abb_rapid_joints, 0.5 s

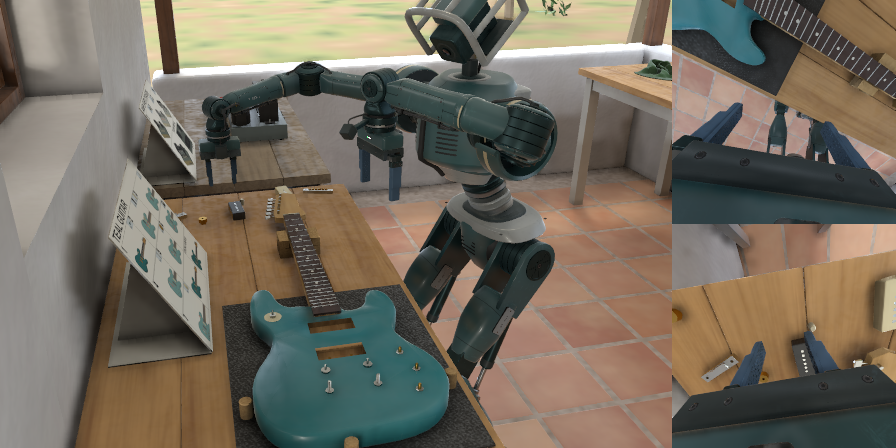R joints 100 55 -110 67 -79 81 -70, 539 -441 79, 1 1 -100, -98 18 0, 55. L joints 119 47 -95 114 -65 97 -112, 378 176 245, 0 0 -100, 0 -100 0, 110. Torso joints 348. Base. Camera 1015 1279 745, -40 -82 -42, -90 44 -2
T_ROB_R: MoveAbsJ [99.9,55.2,-110.2,66.6,-79.5,80.8,-70.3], vmax, fine, tool0;
T_ROB_R: g_MoveTo 55.0;
T_ROB_L: MoveAbsJ [119.0,47.4,-95.2,114.3,-65.4,96.7,-112.4], vmax, fine, tool0;
T_ROB_L: g_MoveTo 110.0;
Set_torso [347.7];
Set_base [0.0,0.0,0.0];

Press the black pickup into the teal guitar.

T_ROB_R: MoveAbsJ [100.8,54.7,-109.3,78.6,-81.1,80.6,-59.1], vmax, fine, tool0;
Set_base [-0.1,0.0,0.0];
